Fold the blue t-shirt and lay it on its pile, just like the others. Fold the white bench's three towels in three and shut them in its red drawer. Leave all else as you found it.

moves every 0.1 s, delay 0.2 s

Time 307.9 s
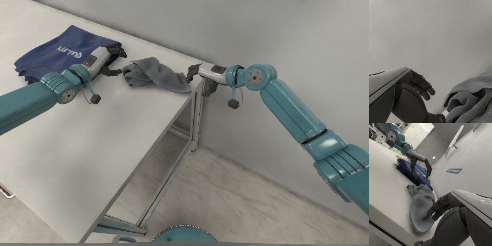C556 R510612366464589526428455553056t515511624i521582625m504582625e583589282 L442602387538566564466575443041t515481624i521425625m504426625e388568279 E500556

R492509505501498501500 L507507516500507501500
R493509504502499501500 L507506513500507500500
R495509503502500502500 L507504511500506500500
R496507502 L508503508500504500500
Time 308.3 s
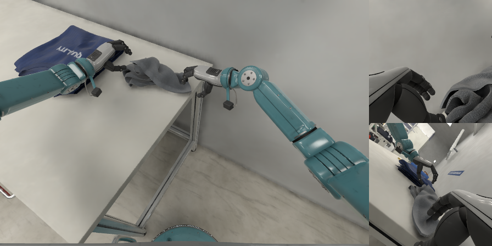C556 R506616369461588527427452550057t515511624i521583625m504583625e578590284 L445604395545567559459575447041t515481624i521425625m504426625e399561293 E500556

R497506502 L508501507
R498505502500500501500 L507501505
R498504501 L506500504
L504501502
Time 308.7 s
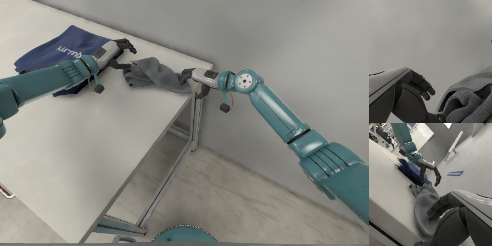C556 R504618370459587528428451549057t515511624i521583625m504583625e576590284 L447605398548567557458575449041t515481624i521425625m504426625e405561296 E500556

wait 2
L500500500
hold
L500499501
hold
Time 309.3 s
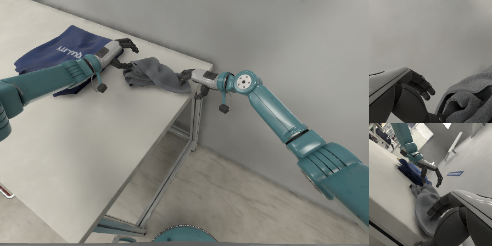C556 R504619370459587528429450549057t515511624i521583625m504583625e575591284 L449605399547567558458575449041t515481624i521425625m504426625e407562297 E500556

L501498501
hold
L501498502
L501498502
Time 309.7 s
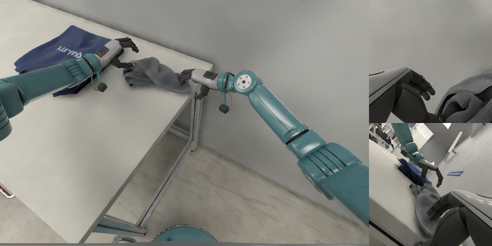C556 R504619370459587528429450549057t515511624i521583625m504583625e575591284 L449604399547567558458575449041t515481624i521425625m504426625e407561297 E500556

L502497502
L502498502
L503498502
L504497502
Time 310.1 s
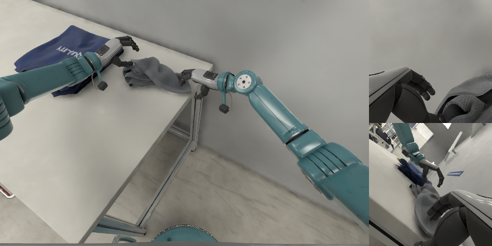C556 R504619370459587528429450549057t515511624i521583625m504583625e575591284 L450604400547567558458575449041t515481624i521425625m504426625e407561298 E500556

L505497501
L505496501
L504496500
L504495500
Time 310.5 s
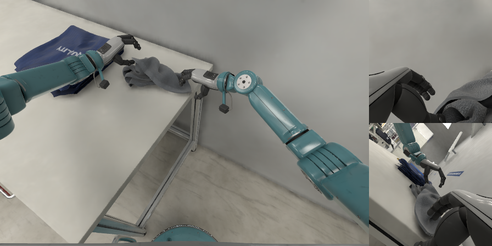C556 R504619370459587528429450549057t515511624i521583625m504583625e575591284 L452603400548567557458575449041t515481624i521425625m504426625e408560298 E500556

L504495499
L504495499
L504496499
L504496499
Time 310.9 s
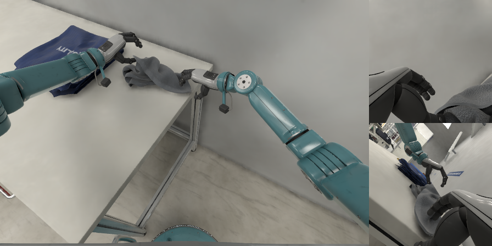C556 R504619370459587528429450549057t515511624i521583625m504583625e575591284 L453600400547567558458575449041t515481624i521425625m504426625e407559298 E500556

L503497499
L502497500
L502497500
L503497499
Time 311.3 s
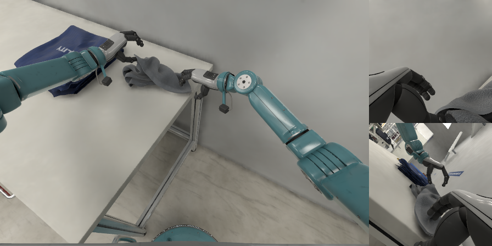C556 R504619370459587528429450549057t515511624i521583625m504583625e575591284 L455599400547567558458575449041t515481624i521425625m504426625e406558298 E500556

L502497499
L501498500
L501499500
L501499500
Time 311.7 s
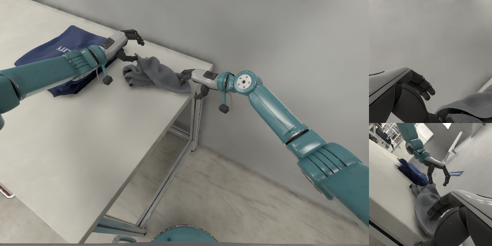C556 R504619370459587528429450549057t515511624i521583625m504583625e575591284 L456598400547567558458575449041t515481624i521425625m504426625e405558297 E500556

L501499500
hold
hold
L504502497
L508504494
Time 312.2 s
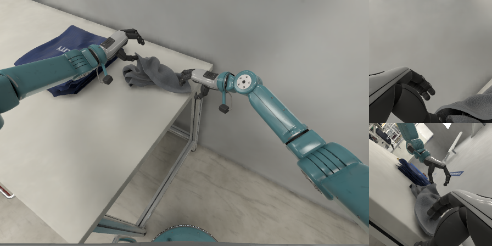C556 R504619370459587528429450549057t515511624i521583625m504583625e575591284 L456597400547567558458575449041t515481624i521425625m504426625e405558297 E500556

L510503493
L510500493
L506499495
hold
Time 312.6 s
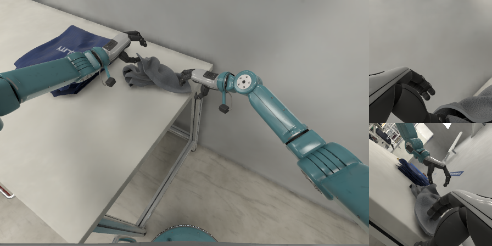C556 R504619370459587528429450549057t515511624i521583625m504583625e575591284 L459598398547567558458575449041t515481624i521425625m504426625e404559296 E500556

hold
hold
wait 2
R500504500 Lm500501500
R500508500 L500501499t500495500i500503500m500502500
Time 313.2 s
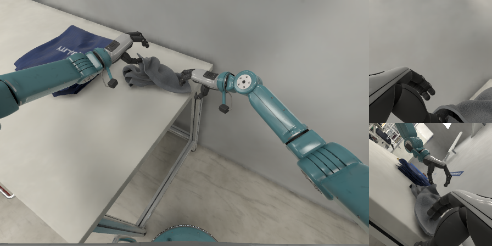C556 R504619370459587528429450549057t515511624i521583625m504583625e575591284 L460598397547567558458575449041t515481624i521425625m504426625e403560296 E500556

R500510500 L499501499t500498500i500502500m500502500
R500509500 L499501499t500496500i500505500m500505500
R500508500 L499501499t500497500i500504500m500505500
R500507500 L499502498i500505500m500505500
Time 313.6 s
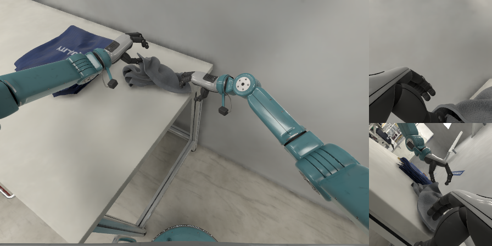C556 R504622370459587528429450549057t515511624i521583625m504583625e574591283 L460598396547567558458575449036t515478624i521427625m504428625e403560295 E500556

R500506500 Lt500497500i500505500m500504500
R500504500 L499501499t500497500i500504500m500505500
R500503500 L499501499t500497500i500504500
Rm501500500 L498502498t500496500i500505500m500505500
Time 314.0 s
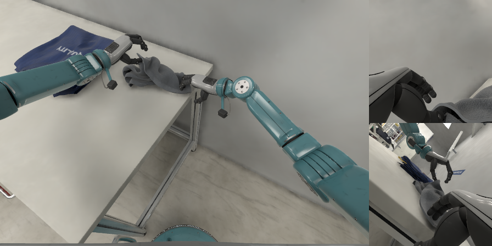C556 R504625370458587528429450549058t515511624i521583625m504583625e573592283 L460599396547567558458575449026t515475624i521434625m504434626e402560295 E500556

R501502500 Lt500496500m500503500
R502502499 L499501499t500496500i500505500m500504500
R504502497 L499501499t500496500
R506502496 L499502499t500496500i500505500m500504500
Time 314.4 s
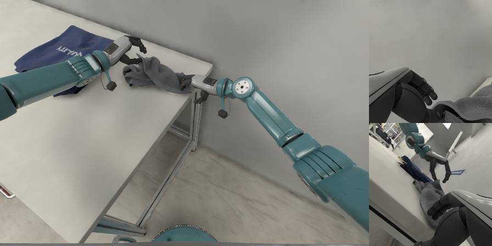C556 R504625370458586528429450549058t515510624i521583625m504584625e573592283 L459599395547567558458575449018t516471624i521438625m504439626e402561295 E500556

R507502496m500498500 L499501499t499496500i500503500
R508502496i500499501 L499501499t499496500i500505500m500505500
R508501496 L499502499t500496500i500505500m500506500
R507501496m500497500 L499502499t500496500i500505500m500506500
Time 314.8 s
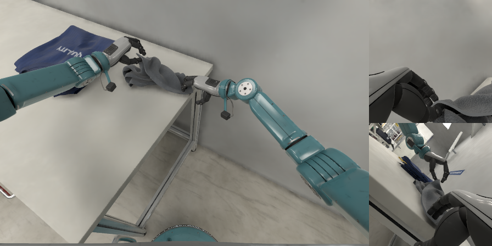C556 R506625369458586528429450549059t515510624i521584625m505585625e575593282 L459600395547567558458575449009t515467624i521443625m504443626e401561294 E500556

R506502496 L499501499t500496500i500506499m500506499
R506502497i500498500m499497500 Lt500495500i500506499m500506499
R505502498 Lt500494500i500506499
R504502498 Lt500497499i500503499m500501499
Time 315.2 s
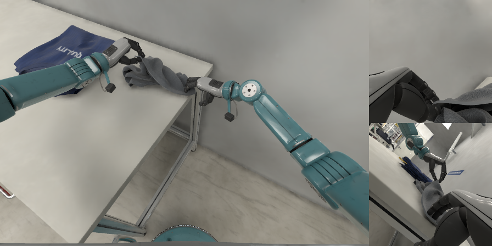C556 R509625367458586528429450549059t515510624i521585626m504584625e578593280 L458600394547567558458575449000t515464625i521448626m504449626e401561294 E500556

Ri500497499 Lt501489497i499507498m500504498
Lt501483494i498511496m500507497
Lt502480493i498513495m501508497
Ri500498500m501497500 Lt502480493
